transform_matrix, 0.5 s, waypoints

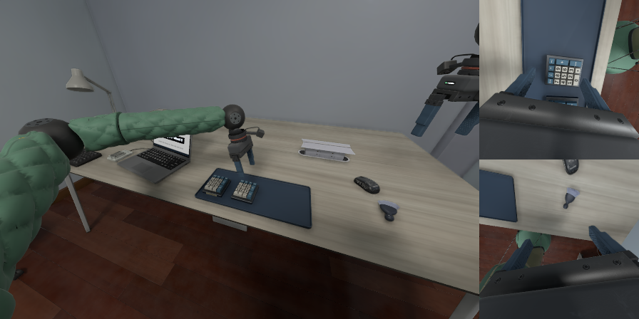R 490 -531 1092, 0 0 -100, 0 -100 0, 110. L 676 -72 871, -15 -25 -96, -86 51 0, 88. Camera 148 -10 1239, 85 -5 -53, -6 -100 0
right matrix: 1.000 0.001 -0.002 0.490 0.001 -1.000 0.002 -0.531 -0.002 -0.002 -1.000 1.092; gripper: 0.110
left matrix: -0.488 -0.860 -0.148 0.676 -0.823 0.510 -0.251 -0.072 0.292 -0.001 -0.957 0.871; gripper: 0.088

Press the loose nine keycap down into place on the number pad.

right matrix: 1.000 0.001 -0.004 0.491 0.001 -1.000 0.003 -0.531 -0.004 -0.003 -1.000 1.091
left matrix: -0.487 -0.861 -0.150 0.680 -0.823 0.509 -0.250 -0.066 0.292 0.002 -0.956 0.883; gripper: 0.110
